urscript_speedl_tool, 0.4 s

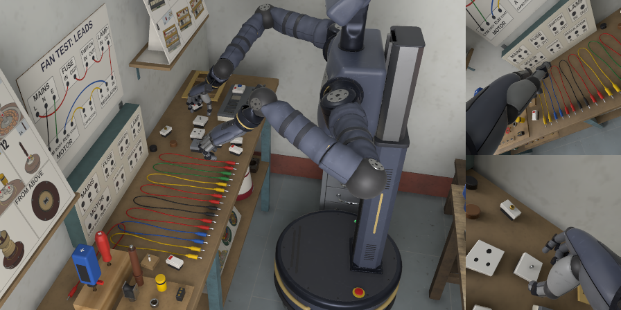R -165 1088 1633, 1 100 0, -93 1 36, 37, tips 15 11 125, 15 83 126, 6 44 74, -10 40 66, -21 39 60. L -49 879 1092, 0 100 0, 99 0 -16, 0, tips 64 -96 80, 23 -80 105, 5 -84 111, -13 -78 106, -31 -69 91. Base. Camera 1947, -2 63 78, 100 3 0

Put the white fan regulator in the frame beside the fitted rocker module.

speedl(in_tool([0.013, 0.007, 0.020, -0.02, 0.00, 0.03]), a=5) # right
rq_move(156) # right
set_thumb([0.000, 0.000, 0.000]) # right
set_index([0.000, 0.000, 0.000]) # right
set_middle([0.000, 0.000, 0.000]) # right
set_ring([0.000, 0.000, 0.000]) # right
set_little([0.000, 0.000, 0.000]) # right
speedl(in_tool([0.000, 0.000, 0.000, 0.00, 0.00, 0.00]), a=5) # left
rq_move(255) # left
set_thumb([0.000, 0.000, 0.000]) # left
set_index([0.000, 0.000, 0.000]) # left
set_middle([0.000, 0.000, 0.000]) # left
set_ring([0.000, 0.000, 0.000]) # left
set_little([0.000, 0.000, 0.000]) # left
set_base([0.000, 0.000, 0.000])
